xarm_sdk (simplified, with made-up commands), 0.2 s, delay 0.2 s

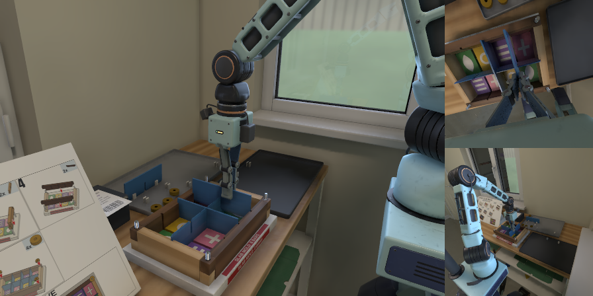R 426 92 894, 0 0 -100, -3 -100 0, 3. Base. Camera 128 668 1237, 45 -82 -35, -87 -49 2
arm.set_servo_cartesian([426.1, 92.1, 894.3, -179.7, 0.1, -1.8])
arm.set_gripper_position(18)
base.move(0.0, 0.0, 0.0)

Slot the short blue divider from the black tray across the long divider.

arm.set_servo_cartesian([426.1, 92.2, 887.5, -179.7, 0.0, -1.9])
arm.set_gripper_position(0)
base.move(0.0, 0.1, 0.0)
